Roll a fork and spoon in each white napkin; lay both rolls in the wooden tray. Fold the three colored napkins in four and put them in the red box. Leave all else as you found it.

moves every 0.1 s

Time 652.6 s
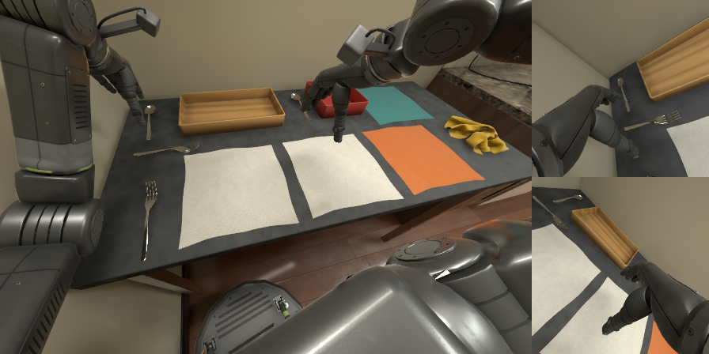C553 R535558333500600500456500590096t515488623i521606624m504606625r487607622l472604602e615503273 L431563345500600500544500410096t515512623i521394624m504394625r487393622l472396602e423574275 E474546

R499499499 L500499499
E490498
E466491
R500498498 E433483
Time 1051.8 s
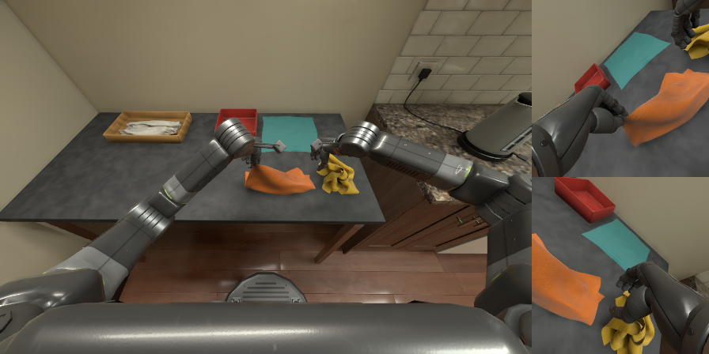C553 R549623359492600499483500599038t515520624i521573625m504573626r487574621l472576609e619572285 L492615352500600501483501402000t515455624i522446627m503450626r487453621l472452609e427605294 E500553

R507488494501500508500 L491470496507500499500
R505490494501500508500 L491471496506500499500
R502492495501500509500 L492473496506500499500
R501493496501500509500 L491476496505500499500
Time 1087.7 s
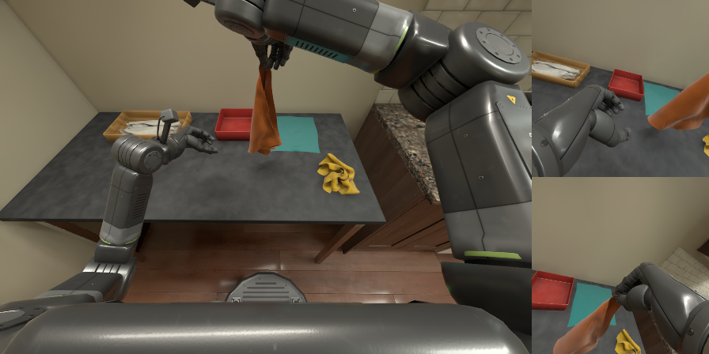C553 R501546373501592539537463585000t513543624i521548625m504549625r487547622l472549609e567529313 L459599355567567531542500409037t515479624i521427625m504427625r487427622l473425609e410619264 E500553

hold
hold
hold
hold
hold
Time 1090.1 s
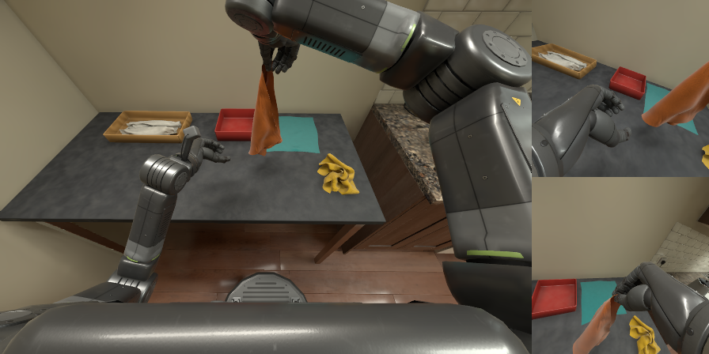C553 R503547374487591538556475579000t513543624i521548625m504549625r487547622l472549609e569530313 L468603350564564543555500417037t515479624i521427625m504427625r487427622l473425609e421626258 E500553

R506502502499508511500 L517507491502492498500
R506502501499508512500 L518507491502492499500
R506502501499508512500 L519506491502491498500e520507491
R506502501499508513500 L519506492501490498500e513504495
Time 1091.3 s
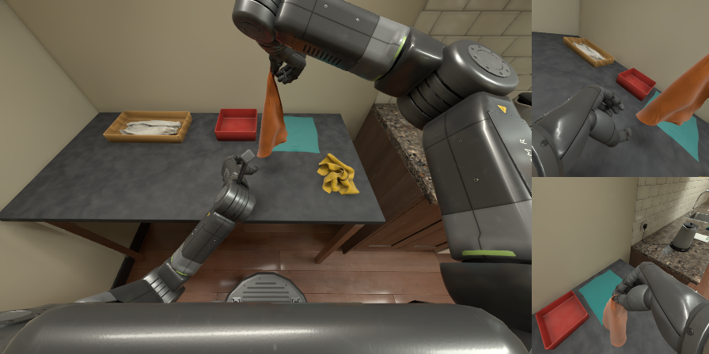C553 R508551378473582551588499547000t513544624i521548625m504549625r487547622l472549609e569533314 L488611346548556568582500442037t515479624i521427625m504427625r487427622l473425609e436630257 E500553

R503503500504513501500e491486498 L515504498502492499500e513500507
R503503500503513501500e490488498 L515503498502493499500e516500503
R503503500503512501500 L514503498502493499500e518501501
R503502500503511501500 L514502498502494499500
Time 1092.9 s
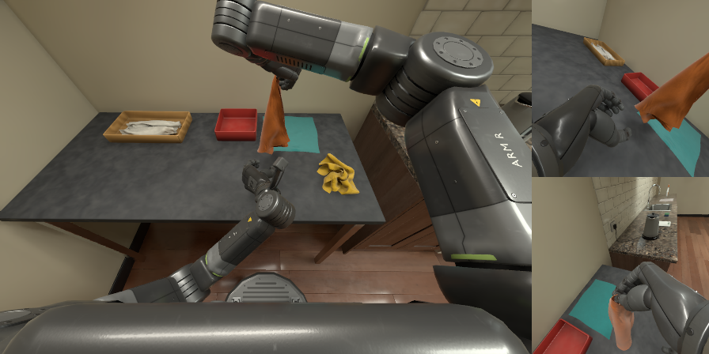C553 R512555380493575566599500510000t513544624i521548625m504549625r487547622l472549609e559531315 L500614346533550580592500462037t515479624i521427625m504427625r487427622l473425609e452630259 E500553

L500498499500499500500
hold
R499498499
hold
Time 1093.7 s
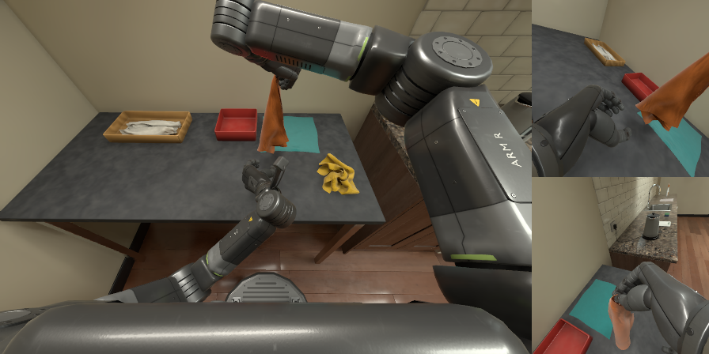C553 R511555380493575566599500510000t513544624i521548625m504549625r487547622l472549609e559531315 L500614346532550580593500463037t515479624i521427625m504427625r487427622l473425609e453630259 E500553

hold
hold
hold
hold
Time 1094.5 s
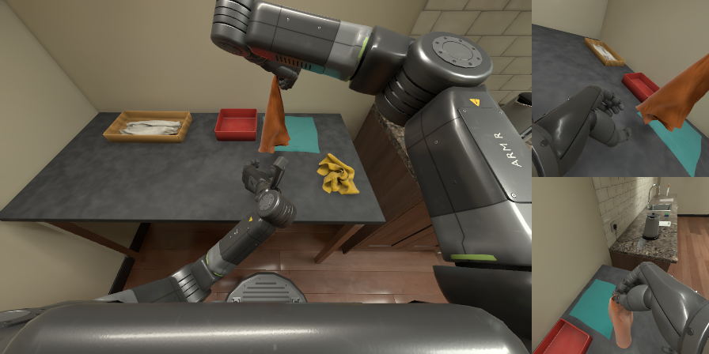C553 R511555380493575566599500510000t513544624i521548625m504549625r487547622l472549609e559531315 L500614346532550580593500463037t515479624i521427625m504427625r487427622l473425609e453630259 E500553

hold
hold
hold
hold
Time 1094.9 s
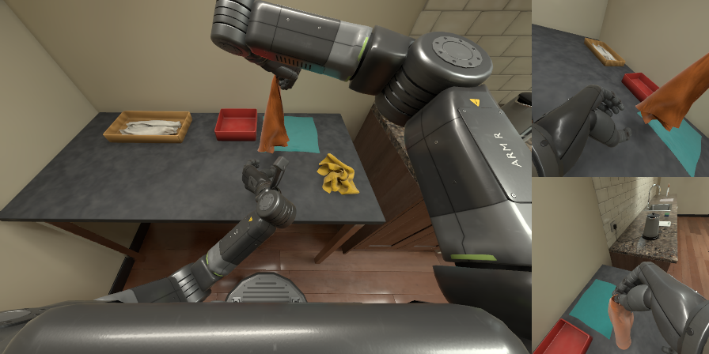C553 R511555380493575566599500510000t513544624i521548625m504549625r487547622l472549609e559531315 L500614346532550580593500463037t515479624i521427625m504427625r487427622l473425609e453630259 E500553

hold
hold
hold
hold
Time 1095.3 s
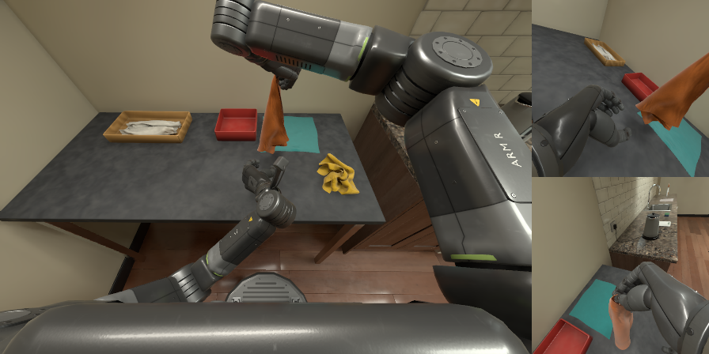C553 R511555380493575566599500510000t513544624i521548625m504549625r487547622l472549609e559531315 L500614346532550580593500463037t515479624i521427625m504427625r487427622l473425609e453630259 E500553

hold
hold
L493498500499504501500t500506500i500494500m500494500r500494500l500494500
L487497501499508501500t500511500i500489500m500489500r500489500l500492500
R499499498 L483496502499510501500t500514500i500486500m500486500r500486500l500489500e470500502
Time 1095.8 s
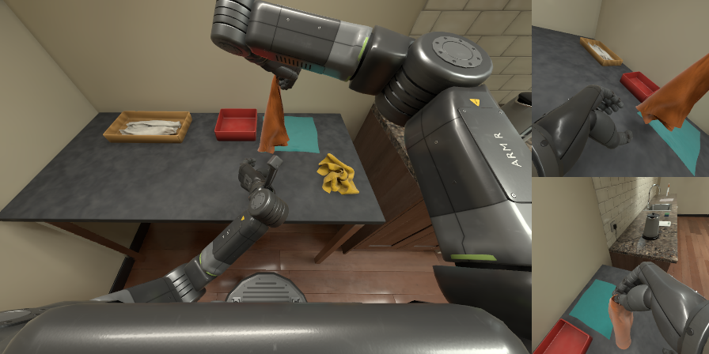C553 R511555380493575566599500510000t513544624i521548625m504549625r487547622l472549609e559531315 L497613347537551578590500457053t515487624i521419625m504419625r487418622l473418610e449630259 E500553

L482496502499511501500i500490500e464497507
L481495503498511501500e462495508
L481495505498512502500t500502500l500497499e463494506
L481496506498513502500l500497499e463493504
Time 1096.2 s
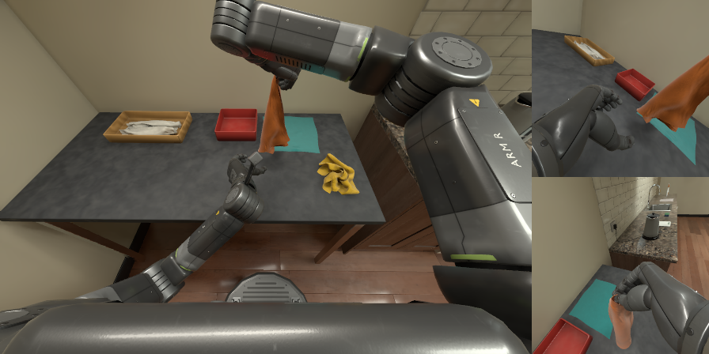C553 R511555380493575566599500510000t513544624i521548625m504549625r487547622l472549609e559531315 L490612348548554570582501443068t515495624i521412625m504412625r487411622l473411609e435628261 E500553

L481497508498514502500e461491504
L482496509498515501500e460488505
L484496511498516502500
L487497513498517502500
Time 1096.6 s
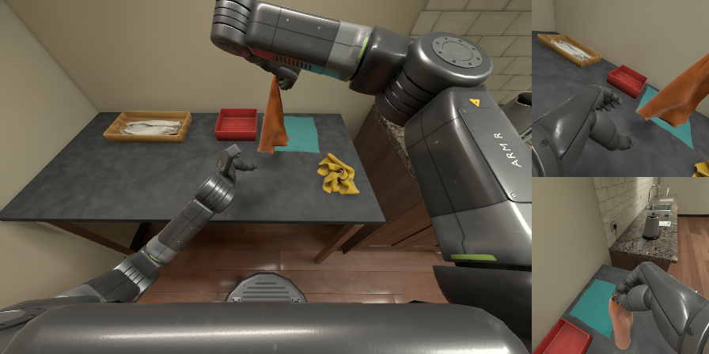C553 R511555380493575566599500510000t513544624i521548625m504549625r487547622l472549609e559531315 L484611352560557557569501427068t515495624i521412625m504412625r487411622l472409609e420624263 E500553

L491498514498517502500
L495498515498518502500
L498499515499518502500
L500500518499517502500
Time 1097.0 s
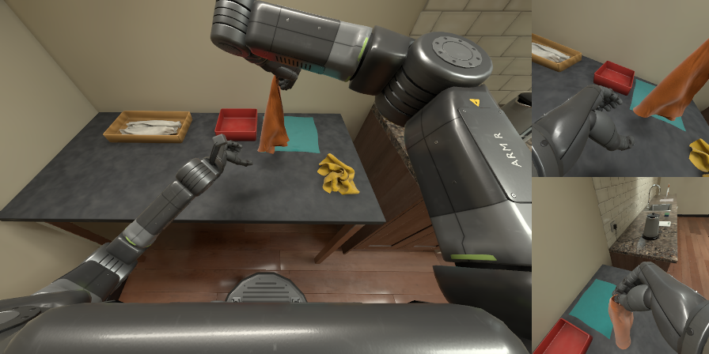C553 R511555380493575566599500510000t513544624i521548625m504549625r487547622l472549609e559531315 L483611357569559542551500414068t515495624i521412625m504412625r487411622l472409609e408616268 E500553

L500501520499516502500
L500501521499516502500
L500502521499515502500e486476520
L500502521500514502500
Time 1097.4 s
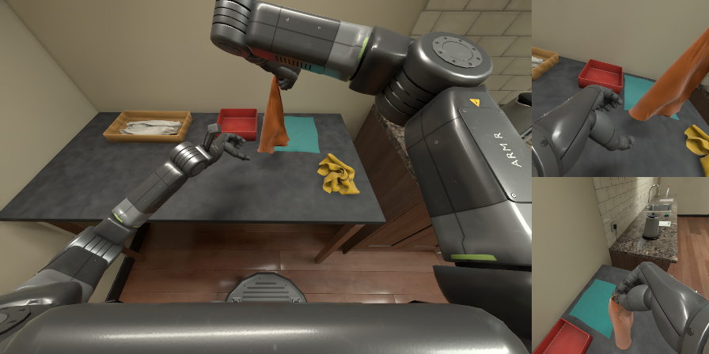C553 R511555380493575566599500510000t513544624i521548625m504549625r487547622l472549609e559531315 L483613366575562523529500404068t515495624i521412625m504412625r487411622l473409609e402608275 E500553

L501502521500513502500
L501502520500512501500
L501502519499511501500
L501503518499510501500
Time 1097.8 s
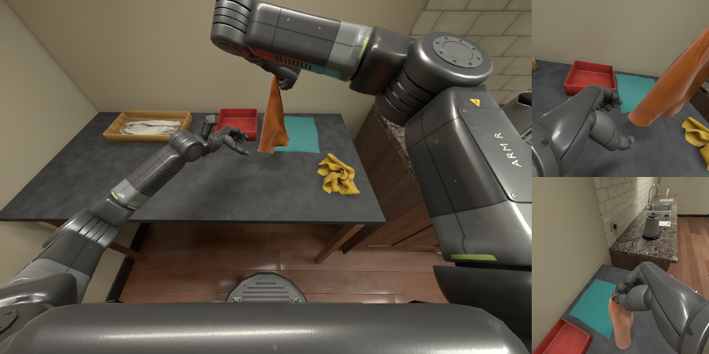C553 R511555380493575566599500510000t513544624i521548625m504549625r487547622l472549609e559531314 L482614372577563512515500401068t515495624i521412625m504412625r487411622l473409609e401600282 E500553

L501502517500509502500
L501501510
L501499503500502500500
L501499499
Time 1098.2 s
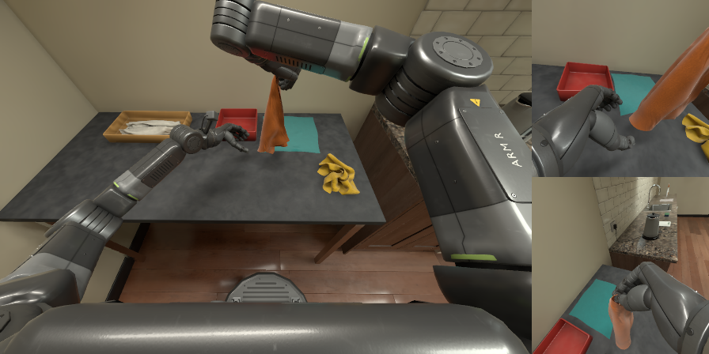C553 R511555379493575566599500510000t513544624i521548625m504549625r487547622l472549609e559531314 L482615377577564505507500400068t515495624i521412625m504412625r487411622l473409609e402597286 E500553

hold
hold
hold
L506501497500498501500t500503500i500497500m500496500r500496500l500497499
L510502496500495501500
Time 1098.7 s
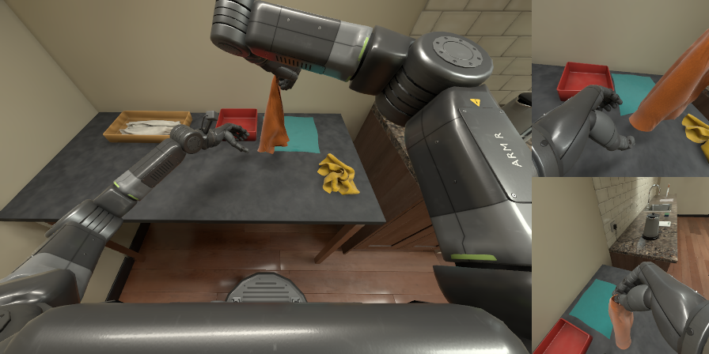C553 R511555380493575566599500510000t513544624i521548625m504549625r487547622l472549609e560531314 L483615377576564506508500400070t515495624i521411625m504411625r487410622l472408608e402597286 E500553

L515503495500493500500
L516504495500491500500i500499500
L519505496500490500500
L520506497500490500500
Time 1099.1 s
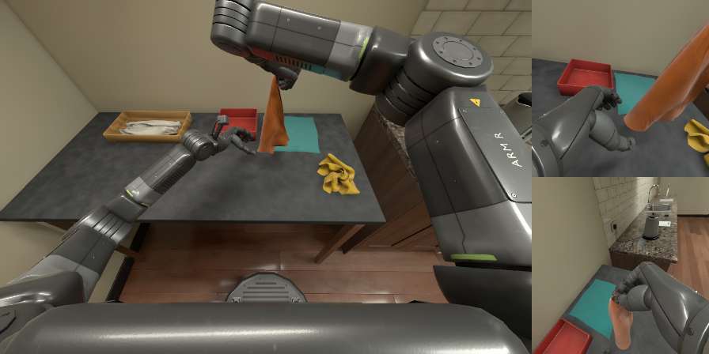C553 R511555380493575566599500510000t513544624i521548625m504549625r487547622l472549609e559531314 L489617376575564514519500402075t515498624i521409625m504408625r487408622l472406608e407603285 E500553

L520506499501492500500
L519506501501494500500e519509503
L518505504500496500500e518506505
L516505505500497500500e517505506
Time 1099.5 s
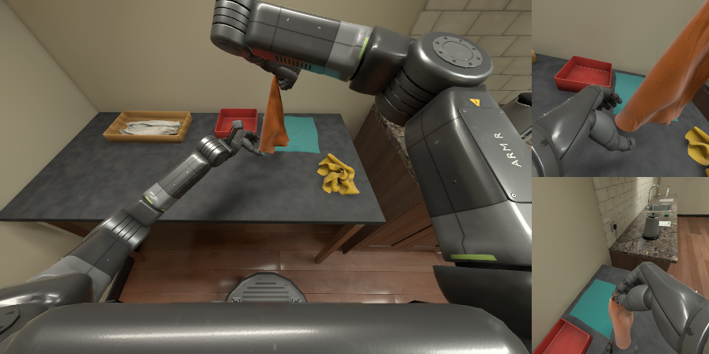C553 R511555380493575566599500510000t513544624i521548625m504549625r487547622l472549609e559531314 L496620377574564521528500404075t515498624i521408625m504408625r487408622l472406608e415607286 E500553

L514504505500497500500
L512503504
L508501503
L504500501500499500500
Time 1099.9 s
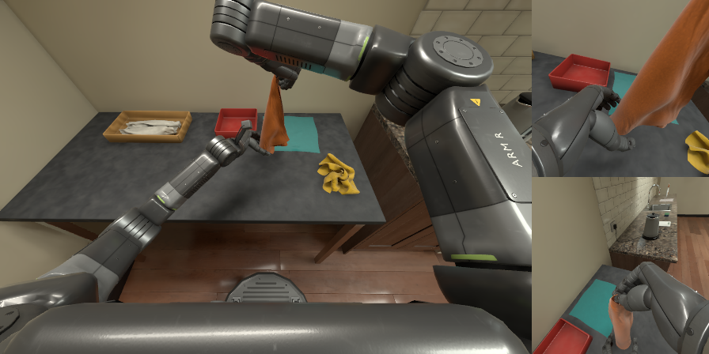C553 R511554380493575566599500510000t513544624i521548625m504549625r487547622l472549609e559531314 L500621379573564523530500405075t515498624i521408625m504408625r487408622l472406608e420609287 E500553

hold
hold
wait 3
L499499499
hold
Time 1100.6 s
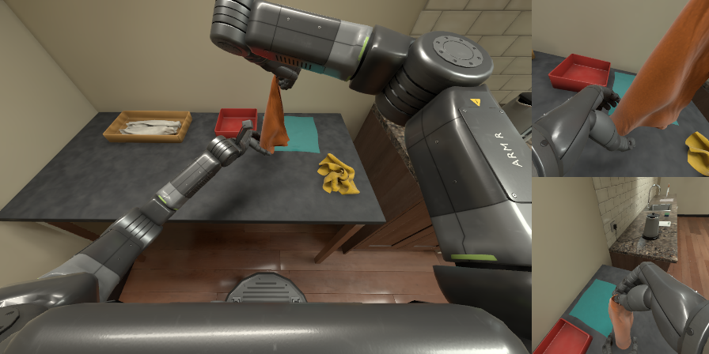C553 R511555380493575566599500510000t513544624i521548625m504549625r487547622l472549609e559531314 L500621379573564524531500405075t515498624i521408625m504408625r487408622l472406608e420609287 E500553

hold
hold
Lt500496500i500503500m500503500r500502500l500502501
Lt500494500i500505500m500505500r500504500l500504502
Lt500494500i500505500m500505500r500504500l500504501
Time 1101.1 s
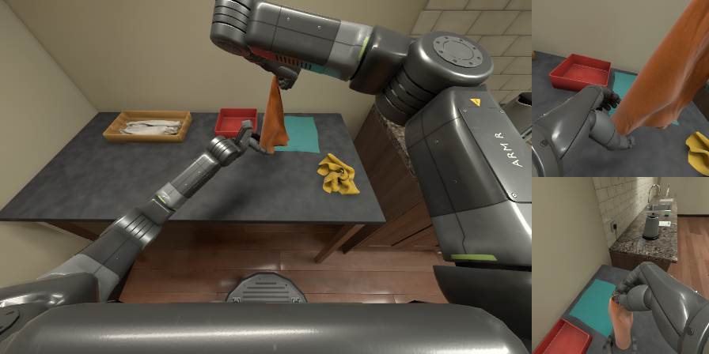C553 R511555380493575566599500510000t513544624i521548625m504549625r487547622l472549609e559531314 L500621379573564524531500405069t515495624i521411625m504411625r487410622l472408608e420609287 E500553

Lt500494500i500505500m500505500r500504500l500504501
Lt500495500i500505500m500505500r500504500l500506500
Lt500495500i500505500m500505500r500505500
Lt500496500i500505500m500505500r500505500l500504500
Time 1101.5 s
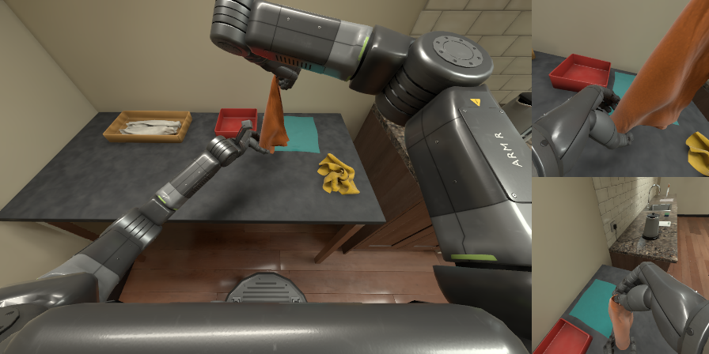C553 R511555380493575566599500510000t513544624i521548625m504549625r487547622l472549609e559531314 L500621379573564524531500405054t515487624i521418625m504418625r487416622l473416609e420609287 E500553

Lt500496500i500505500m500505500r500505500l500505500
Lt500496500i500505500m500505500r500505500l500505500
Lt500496500i500505500m500505500r500505500l500505500
Lt500496500i500505500m500505500r500505500l500505500
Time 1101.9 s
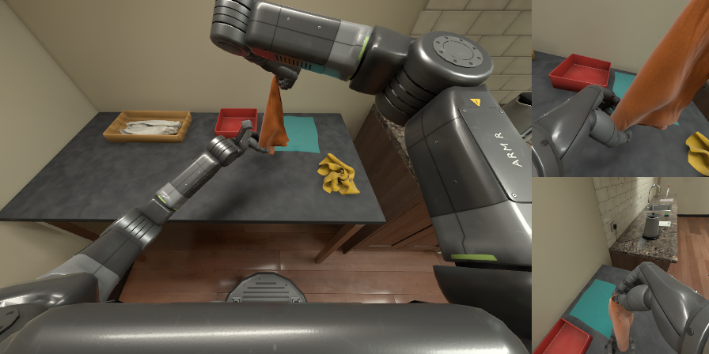C553 R511555380493575566599500510000t513544624i521548625m504549625r487547622l472549609e559531314 L500621379573564524531500405043t515483624i521425625m504424625r487422622l472422609e420609287 E500553

Lt500497500i500505500m500505500r500505500l500505500
Lt500497500i500505500m500505500r500506500l500505500
Lt500497500i500505500m500505500r500506500l500505500
Lt500496500i500505500m500504500r500506500l500505500
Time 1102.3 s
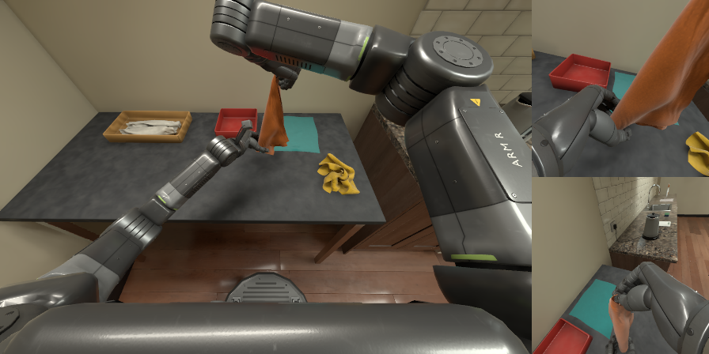C553 R511555380493575566599500510000t513544624i521548625m504549625r487547622l472549609e559531314 L500621379573564524531500405033t515479624i521431625m504431625r487430622l472429609e420609287 E500553

Lt500496500i500505500m500505500r500506500l500505500
Lt500496500i500505500m500505500r500506500l500505500
Lt500496500i500505500m500505500r500506500l500505500
Lt500496500i500506500m500505500r500506500l500505500
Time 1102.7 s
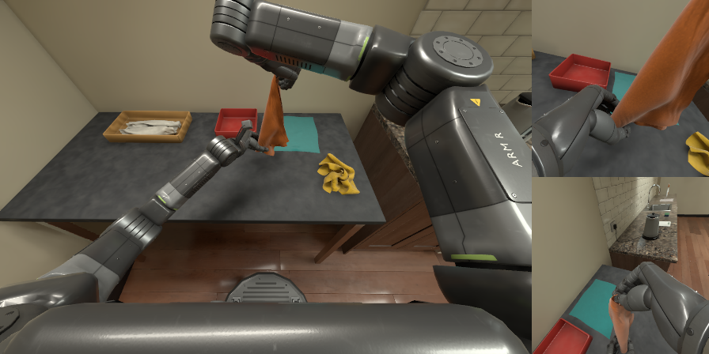C553 R511555380493575566599500510000t513544624i521548625m504549625r487547622l472549609e559531314 L500621379573564524531500405022t515474624i521438626m504437625r487437622l472436609e420609287 E500553

Lt500496500i500506500m500505500r500506500l500505500
Lt500496500i500506500m500505500r500506500l500505500
Lt500495500i500506500m500505500r500506500l500505500
Lt500495500i500506500m500505500r500506500l500505500
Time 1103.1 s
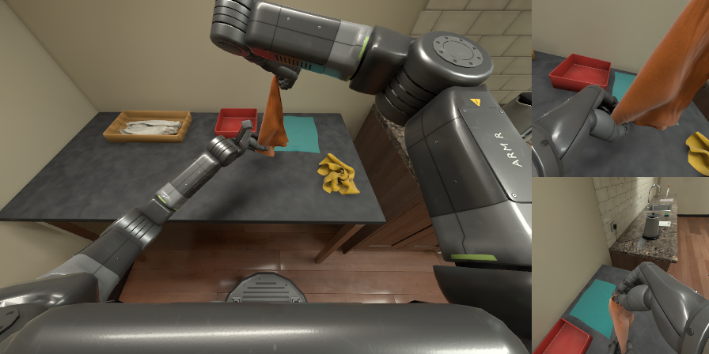C553 R511555380493575566599500510000t513544624i521548625m504549625r487547622l472549609e559531314 L500621379573564524531500405010t515469624i521445626m504443625r487445622l472442609e420609287 E500553

Lt500495500i500506499m500505500r500506499l501505500
Lt500495500i500507499m500505500r500506499l501506500
Lt500495500i500505499m500505500r500505500l500505500
Lt500495500m500505500l500505500
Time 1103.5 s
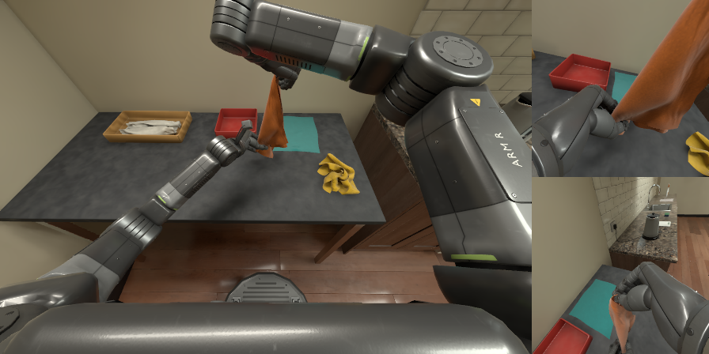C553 R511555380493575566599500510000t513544624i521548625m504549625r487547622l472549609e559531314 L500621379573564524531500405000t515465625i521451625m504449626r487452622l472449609e420609287 E500553

Lt500494500m500505500
Lt500493500
Lt500491499
Lt501483494i499509496m500504497
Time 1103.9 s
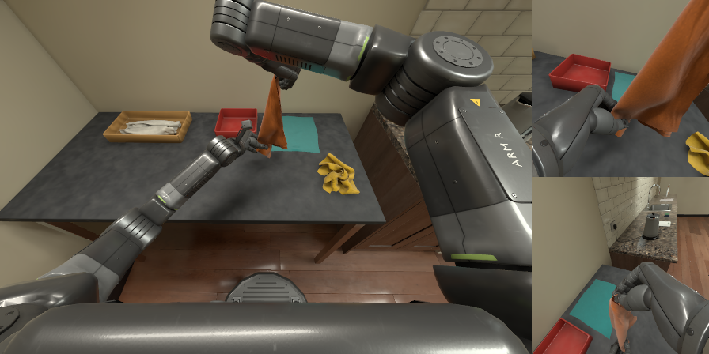C553 R511555380493575566599500510000t513544624i521548625m504549625r487547622l472549609e559531314 L500621379573564524531500405000t515462626i521449626m504452626r487453622l472451609e420609287 E500553

Lt503471487i498517493m501508495
Lt504462479i497523489m501511494
Lt504463480
hold
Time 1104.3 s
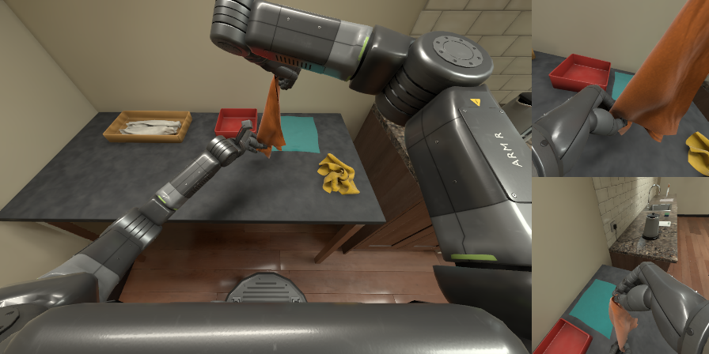C553 R511555380493575566599500510000t513544624i521548625m504549625r487547622l472549609e559531314 L500621379573564524531500405000t514458624i522449626m504454625r487453622l472451609e420609287 E500553

hold
Lt506467482
hold
hold
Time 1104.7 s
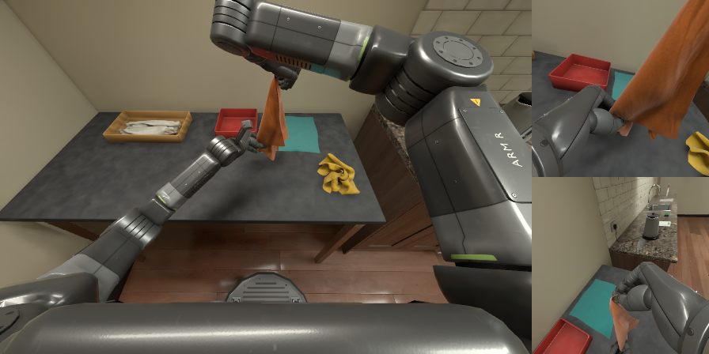C553 R511555380493575566599500510000t513544624i521548625m504549625r487547622l472549609e559531314 L500621379573564524531500405000t514457624i522449626m504454625r487453622l472451609e420609287 E500553

hold
hold
hold
hold
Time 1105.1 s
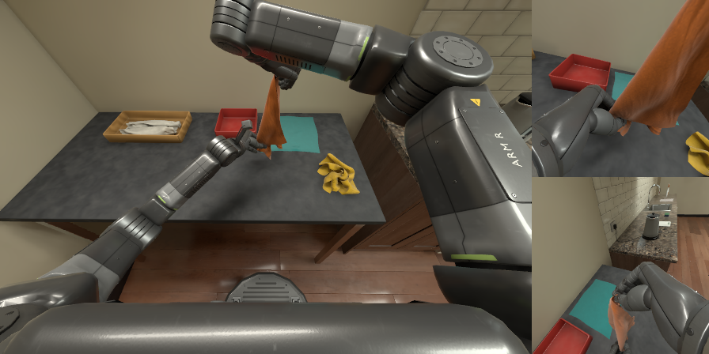C553 R511555380493575566599500510000t513544624i521548625m504549625r487547622l472549609e559531314 L500621379573564524531500405000t514457624i522449626m504454625r487453622l472451609e420609287 E500553

hold
hold
hold
hold
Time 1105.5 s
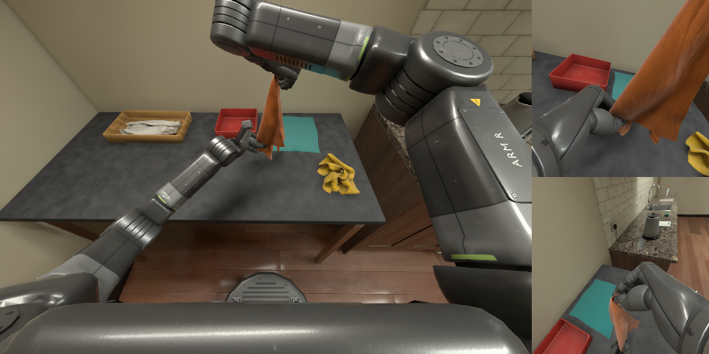C553 R511555380493575566599500510000t513544624i521548625m504549625r487547622l472549609e559531314 L500621379573564524531500405000t514457624i522449626m504454625r487453622l472451609e420609287 E500553

hold
hold
hold
hold
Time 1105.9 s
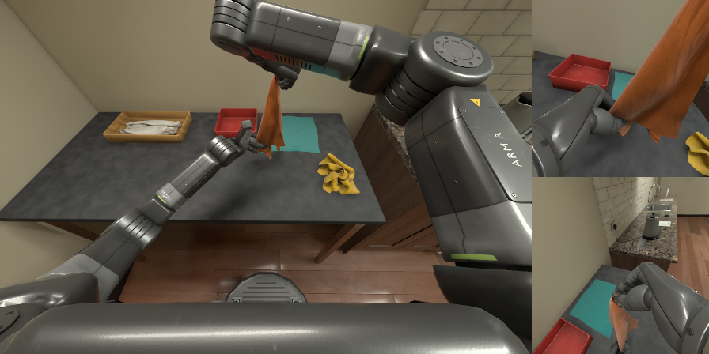C553 R511555380493575566599500510000t513544624i521548625m504549625r487547622l472549609e559531314 L500621379573564524531500405000t514457624i522449626m504454625r487453622l472451609e420609287 E500553

hold
hold
hold
hold
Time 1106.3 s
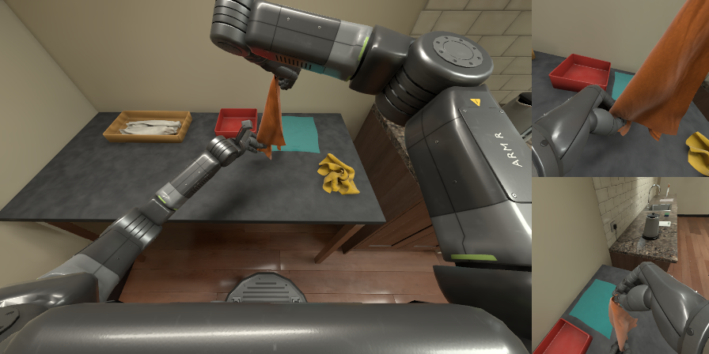C553 R511555380493575566599500510000t513544624i521548625m504549625r487547622l472549609e559531314 L500621379573564524531500405000t514457624i522449626m504454625r487453622l472451609e420609287 E500553

hold
hold
hold
hold
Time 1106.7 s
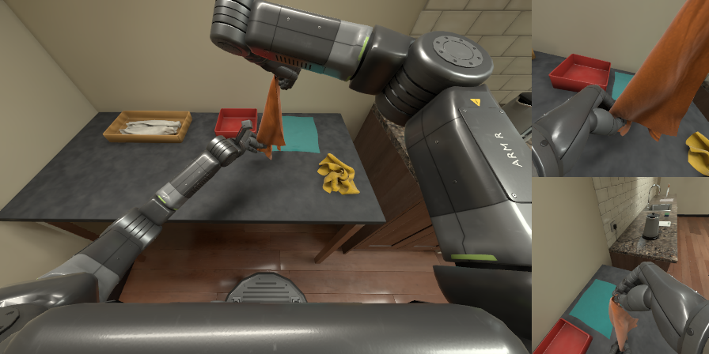C553 R511555380493575566599500510000t513544624i521548625m504549625r487547622l472549609e559531314 L500621379573564524531500405000t514457624i522449626m504454625r487453622l472451609e420609287 E500553

hold
hold
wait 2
R501499499 L500499499500500501500
R501501501500497499500e503496499 L494496498500500503500
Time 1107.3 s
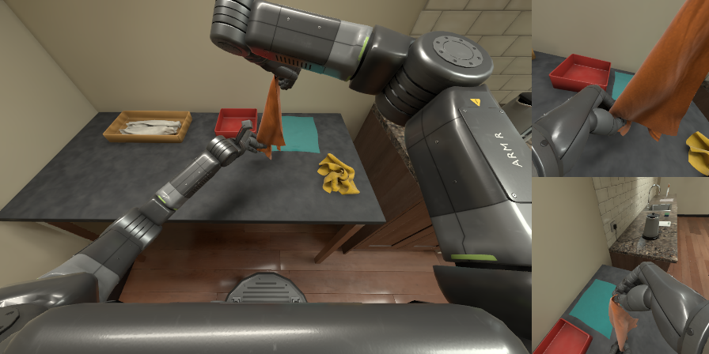C553 R511555380493575566599500511000t513544624i521548625m504549625r487547622l472549609e559531314 L500621379573565523531500405000t514457624i522449626m504454625r487453622l472451609e420609287 E500553

R501504503500494498500e507498499 L488494497500500504500
R501505505500492497500 L484492497500500505500
R501506505500492497500 L484492496500500505500
R502505505500491497500 L483491497500499506500
